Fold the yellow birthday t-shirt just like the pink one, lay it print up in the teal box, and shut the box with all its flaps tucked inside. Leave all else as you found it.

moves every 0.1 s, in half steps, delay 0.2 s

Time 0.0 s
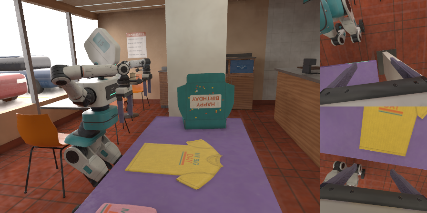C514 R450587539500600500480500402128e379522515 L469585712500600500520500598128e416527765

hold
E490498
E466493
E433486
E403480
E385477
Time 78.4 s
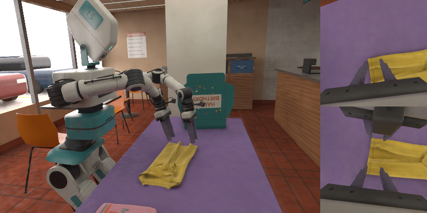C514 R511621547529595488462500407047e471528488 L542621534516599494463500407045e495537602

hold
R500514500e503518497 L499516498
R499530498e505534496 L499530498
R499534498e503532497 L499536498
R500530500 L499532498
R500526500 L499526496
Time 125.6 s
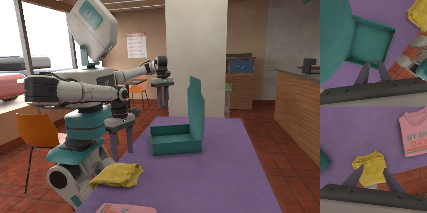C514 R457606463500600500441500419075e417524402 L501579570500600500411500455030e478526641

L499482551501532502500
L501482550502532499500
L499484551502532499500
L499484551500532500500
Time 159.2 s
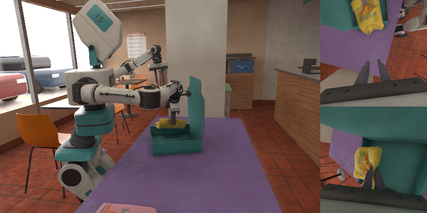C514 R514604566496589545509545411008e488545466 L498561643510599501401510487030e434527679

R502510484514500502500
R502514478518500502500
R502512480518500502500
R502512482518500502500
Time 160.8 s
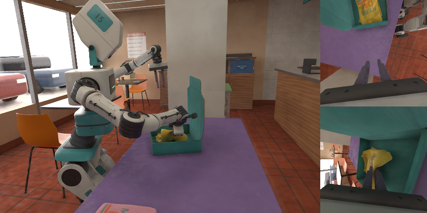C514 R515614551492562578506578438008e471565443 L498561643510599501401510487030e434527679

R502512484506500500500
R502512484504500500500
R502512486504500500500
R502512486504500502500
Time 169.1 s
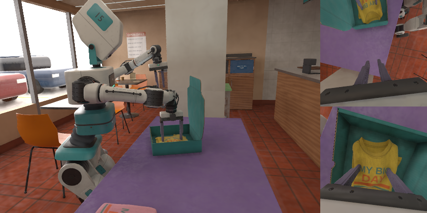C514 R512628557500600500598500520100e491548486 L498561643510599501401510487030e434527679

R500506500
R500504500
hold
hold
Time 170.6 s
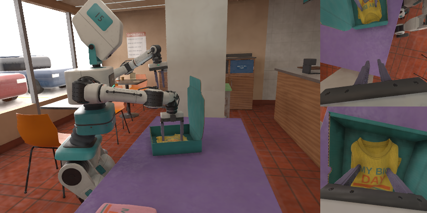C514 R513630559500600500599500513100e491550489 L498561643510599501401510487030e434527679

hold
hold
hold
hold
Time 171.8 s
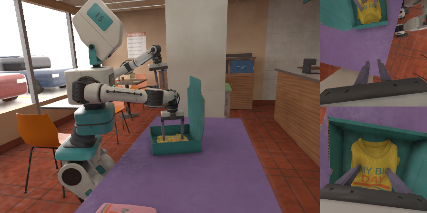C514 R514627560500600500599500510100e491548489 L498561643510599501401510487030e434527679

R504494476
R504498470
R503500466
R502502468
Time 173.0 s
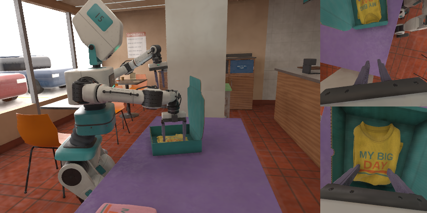C514 R515626545500600500599500510104e490547475 L498561643510599501401510487030e434527679

R502504486
R502504488
R502504488
R500504488
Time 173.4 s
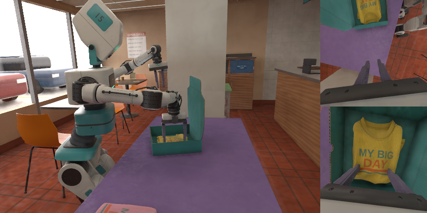C514 R516627542500600500599500510104e489547472 L498561643510599501401510487030e434527679

R500504488
R502506490
R502506492
hold
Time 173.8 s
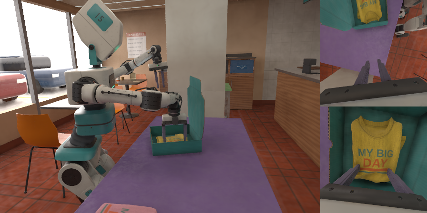C514 R516628539500600500599500510104e489548470 L498561643510599501401510487030e434527679

hold
R500500498
hold
hold
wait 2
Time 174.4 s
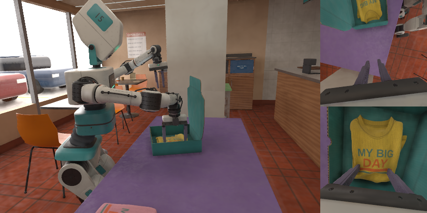C514 R516629538500600500599500510104e488548470 L498561643510599501401510487030e434527679

R500504498
R500508498
hold
R500504500
R500504502
R500502504
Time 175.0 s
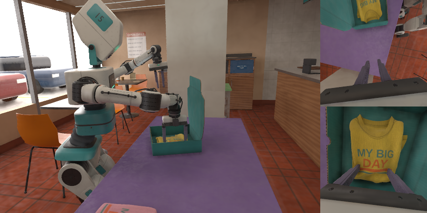C514 R516630538500600500599500510104e488548469 L498561643510599501401510487030e434527679

R500502508
R500500512
R500500516
R500500516
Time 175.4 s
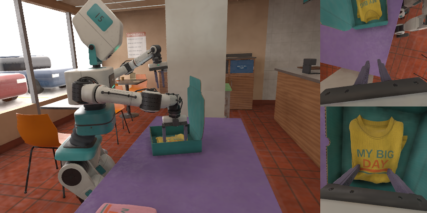C514 R516630539500600500599500510104e489549470 L498561643510599501401510487030e434527679

R500496510
R500490504
R500482500
R500478498
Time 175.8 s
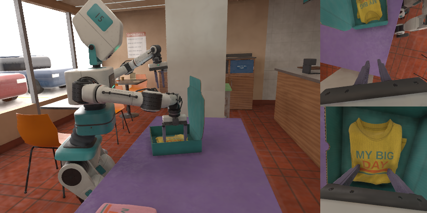C514 R516629542500600500599500510104e489549473 L498561643510599501401510487030e434527679

R500472496
R502464494e502476496
R500456492e500472490
R498450492e498472486
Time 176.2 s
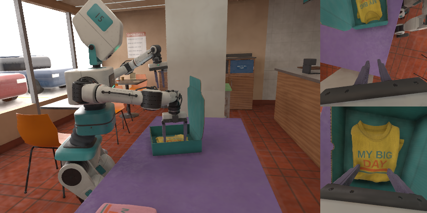C514 R516624541500600500599500510104e489545472 L498561643510599501401510487030e434527679

R500442490
R500440488
R500464492
R500488498
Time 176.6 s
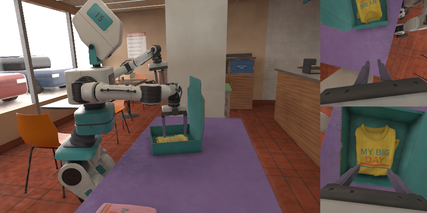C514 R516613539500600500599500510104e489540469 L498561643510599501401510487030e434527679

hold
hold
R502474476500500500489 L514500496500500502500
R505448452500500500477 L530500492498502504500
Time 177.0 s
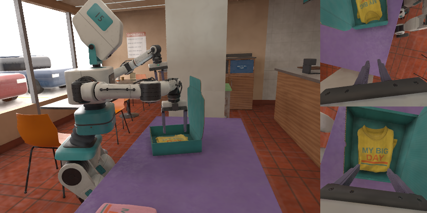C514 R516608538500600500599500510104e489538468 L498561643510599501401510487030e434527679

R511438444 L536502487498502506500e528480482
R513440446500500502466 L536502487498502504500e528476480
R517442446 L536500487498502504500e530484480
R521444446498502500490 L538502485498500504500
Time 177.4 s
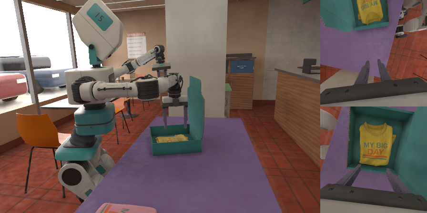C514 R517598529500600500599500510074e485533459 L504562641506600499401506488030e441523675

R527444444 L538502485498502504500
R533442439500500500490e484472476 L538502485498502504500e532488474
R537442439 L538502483498502504500e532486472
R543444441500500500490 L540502481
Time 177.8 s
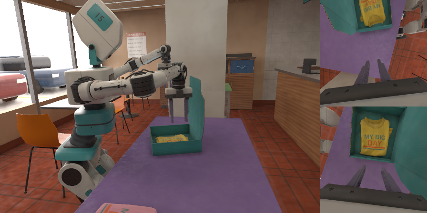C514 R523585516500600500600500510051e482527453 L513562638502600497401502489030e449521669

R547450453 L542506481500500502500
R549460463498500500497 L546508481502500500500
R552470477 L548508477
R556474489498500498496 L548510471502500500500
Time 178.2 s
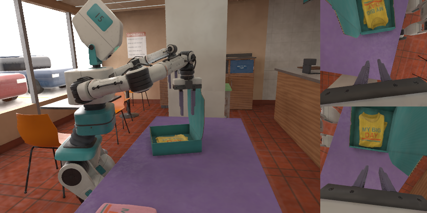C514 R531574505500600501600500510040e481524452 L521562635500600497401499490030e455519664

R558478493 L548510469504500500500
R554482495500500498497 L545508467
R542488499 L540506467502500498500
R532492506 L534504467
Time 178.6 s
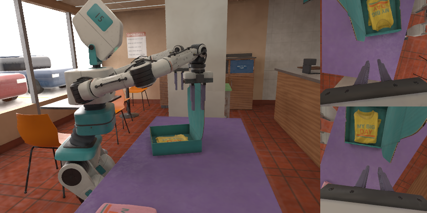C514 R543567502499600500599500510033e484521461 L531565629499600499401499490030e464519653

R522496516 L529502464
R514500526 L523502458
R511500534 L517500456
R509500538 L513500458
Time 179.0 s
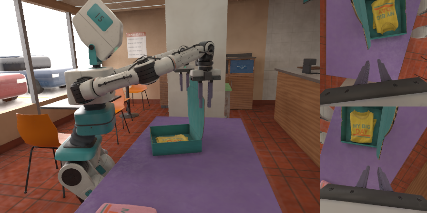C514 R551565503500600501599500510030e487519470 L539565621500600499401500490030e470518643

R507500534 L509500462
R502500530 L507500466
R500500528 L506498468
R498500526 L504500472
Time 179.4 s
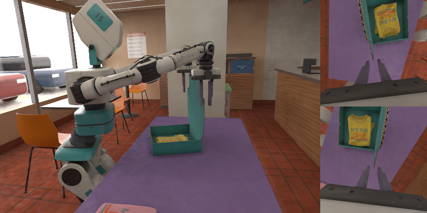C514 R553565511500600500599500510030e488519478 L542566612500600499401500490030e474518635

R494500526 L502500474
R492500522 L500500478
R496500512 L500500488
R498500504e500490504 L500500496
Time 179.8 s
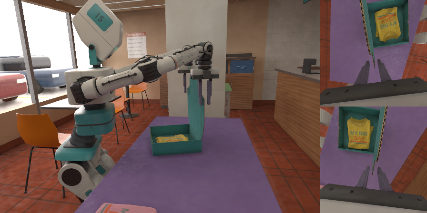C514 R552565517500600500599500510030e488519482 L543566605500600499401500490030e475518631

Re498490500
R500500500500500500500
hold
R500500500500500500486 L500500500502500500486
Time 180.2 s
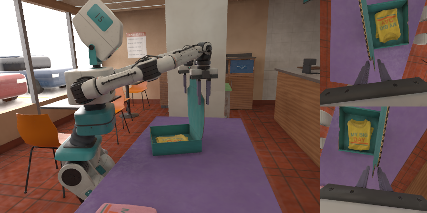C514 R551566518500600500599500510030e488518483 L543566603500600499401500490030e475518630

R500500502500502500500 L498500500502498500500
R498500500500504500479 L498500500500496500479
R496500500500506500500 L498500500500494500500
R496500500500510500492 L496500500500490500500
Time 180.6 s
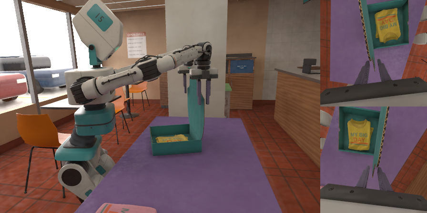C514 R551566518500600500600500509030e488518483 L543566603500600500401500489026e475518630

R496500500500514500500 L496500500500486500500
R494500500500516500500 L494500500500484500500
R492500500500520500500 L492500498500480500500
R492500500500526500500 L492500496500474500503
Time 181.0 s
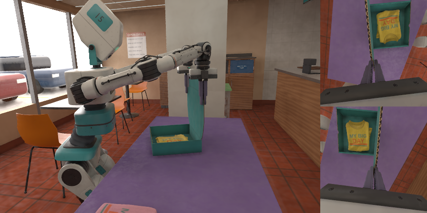C514 R551566518500600500600500502005e488518482 L542566603500600500402500482008e475518631

R490500500500532500500 L490500496500470500503
R488500502500534502500 L488500496498466500503
R488500504500536502500 L488500494498464500503
R488500504500536500500 L490500494500464502496
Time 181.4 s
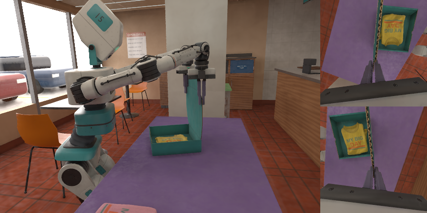C514 R549566518501600500598499482006e488518479 L540566603500600500407501463008e474518633

R488500504500536500497 L490500492500464502500
R488500506500538502506 L490500490500464500500
R488500510500538502500 L490500488500466500500
R490500510500536500500 L492500490500464500500
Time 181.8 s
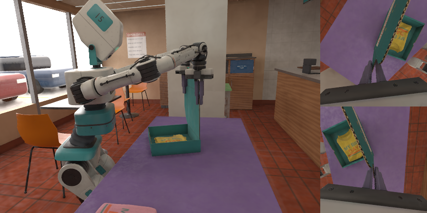C514 R546566519501600500590499457008e488518476 L538566602500600500421500439012e473517635

R490500508502536500514e498496492 L494500490500462500500
R490500510502536500495e498492496 L494500488500462500497
R490500512500536500488 L494500488500464500500e498490498
R492500512500536500500 L496500488500464500504
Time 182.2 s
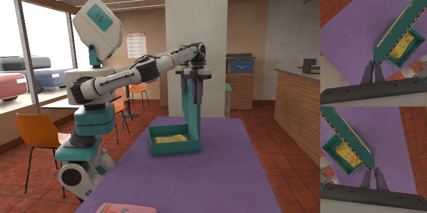C514 R544566520500600500574500433019e487518475 L536566600500600500440500420008e473517636

R494500510500528500500 L498500490498470500500
hold
R500500498500504500500 L500500502500496500500
hold
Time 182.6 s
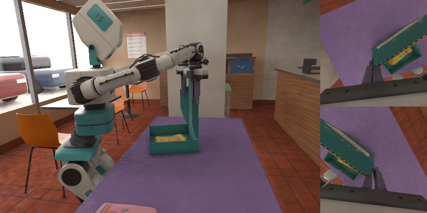C514 R542566523500600500554500416008e487517476 L535566597500600500464500407005e473516636

R500500498500500500497
hold
R500500500 L500500500
R500500500500500500522 L500500500500500500524
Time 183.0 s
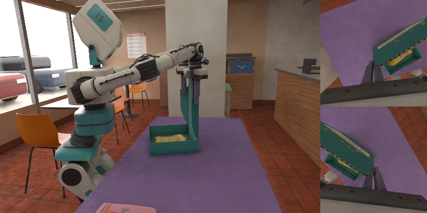C514 R542566523500600500554500416008e487517475 L535566597500600500464500407005e473516636

R498500496500494500500 L496500502500506500500
R496500496500486500540 L492500502500516500538
R494500494500484500540 L490500504500518502500
R492500492500484500525 L490500506500516502500
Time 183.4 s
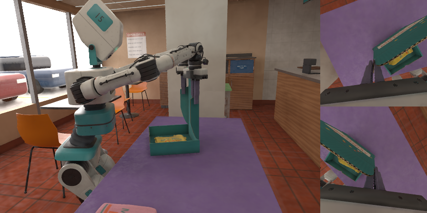C514 R542566523500600500557500418003e487517475 L535566597501600500461500408006e473516636

R492500488500488500500 L490500508500512500500
R494500492500490502500 L492500508500508500500
R498500496 L496498504500506500500
R500500498500498500500
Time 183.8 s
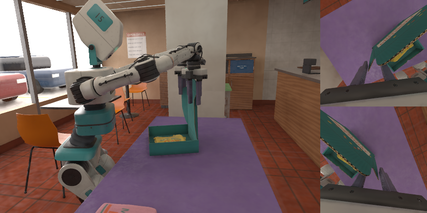C514 R540566521501600500566499425043e487518472 L532566598500600500450500413044e472516639

L500500500
hold
R500500500
hold
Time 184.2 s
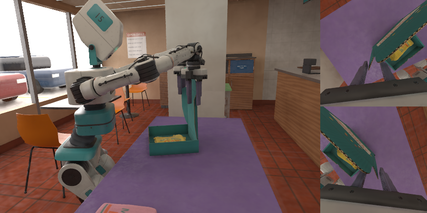C514 R540566520500600500568500427045e487518472 L532565599500600500448500415044e471516639

hold
R488502496500492496494 L496502502500514496493
R480502492500484494500 L494502506500526492500
R490500492500476496500 L498500508502532494500
R504500492500468498500 L506500508502534500500
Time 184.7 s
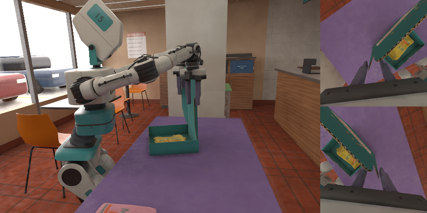C514 R538566520502600500571498430045e486518470 L531566599502600500442501419044e471516641

R510502492500468500494 L510502508500532502500
R510500492500470500494 L508500508500530500494
R508498496498474500494 L506498508502524500500
R506500498498480500494 L506500506502518500494
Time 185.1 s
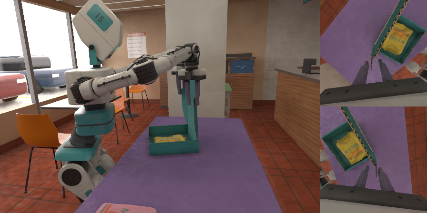C514 R539566518504600501585497448033e485519466 L533566601503600500424503436031e470517642

R504502498500488500494 L504500502500512500500
R504500498500494500494 L502500500500506500494
R502498500500498500494
R500500500500502500494 L500500500500500500494
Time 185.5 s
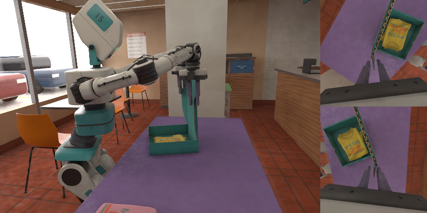C514 R540566517503600500592497460021e486519467 L534566602503600500416503446019e470517642

R498500500500502500494 L500500500500498500500
R498500500500504500495e498490500 L500500500500496500495
R498500502500508500497e498492500 L498500498500492500500
R496500502500512500497 L496500498500488500497
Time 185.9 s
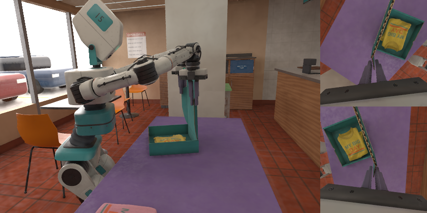C514 R540566517503600500591497459010e486519467 L534566602503600500416503445007e470517642

R492500504500520500497 L494500496500482500500
R492500504500526500500 L492500496498474500500
R490500504502530500500 L490500494498468500500
R490502506502534500500 L492500492500464500497
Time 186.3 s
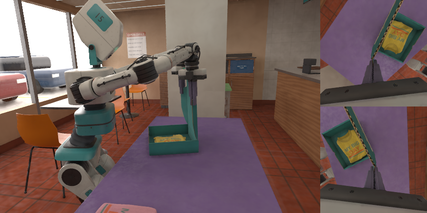C514 R539566518504600500585497448003e485518467 L533566601503600500423503436002e470517642

R490500508502536500497 L492500490500464500500
R490500510500538500500 L492500490498464500500
R490500510500538500500 L492500488498464500504
R492502510502536500504 L494500488498462500500
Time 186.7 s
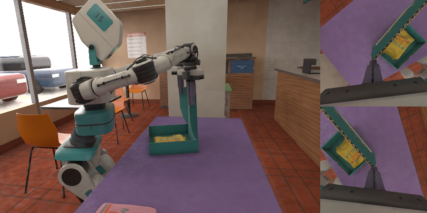C514 R537566520504600500569498428002e485518466 L531566599504600500442502418002e470517643

R492502510502536500500e500492504 L494500486498462500500
R494500512502536500500e500490506 L496500486498464500500
R494500512500536500500e500494508 L496500486498464500500
R496500514500536500500e502496512 L498500486498464500500
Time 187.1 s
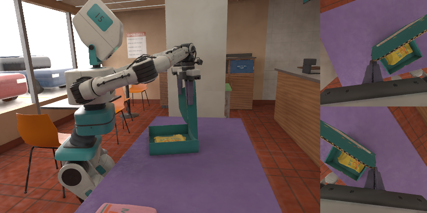C514 R535566522504600500547498412002e485518467 L529566596504600500468501405002e470516642

R496500514502536500500e502498508 L498500486498464500500
R496500514502536500500e502494510 L498500486498464500500
R496500516502536500500 L500500486500464500500
R498500516502536500500 L502500484498464500500
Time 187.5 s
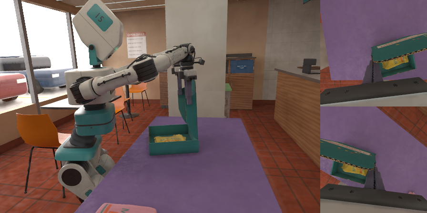C514 R534566525504600500520499402002e485517468 L529566594504600500495500400002e470515641

R500500516502536500500 L502498484498464500500
R500500516502536500500 L502500486498464500500
R502500516502536500500 L504500486498466500500
R502500514502534500500 L506500484500466500500
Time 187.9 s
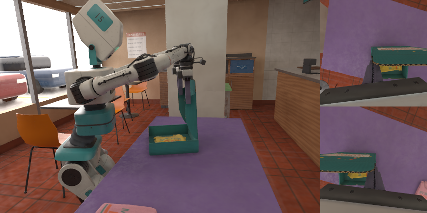C514 R534566528504600500489501401002e486516471 L529566590504600500526499404002e471515638

R504500514502534500500 L506500484498464500500
R504500516502536500500 L506500486498464500500
R506500516500536500500 L508500486498464500500
R506500516500534500500e500492518 L508500488498466500500e502490484
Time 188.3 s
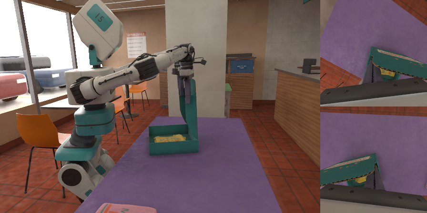C514 R534566531504600500465502406002e486516473 L530566588504600500549498413002e472514636

R506500514502530500500e500492514 L508500488500470500500
R504500512502526500500 L508500490500474500500
R504500510500520500500 L506500492500480500500
R502500508500514500500 L504500492500486498500
